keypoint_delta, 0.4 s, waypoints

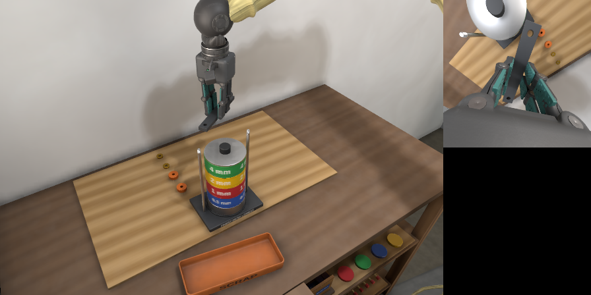R -24 482 718, 0 100 0, -90 0 44, 24. Base. Camera 748, -2 65 76, 100 3 0

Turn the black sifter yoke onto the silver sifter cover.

R511449424485501495518501505 B500500500
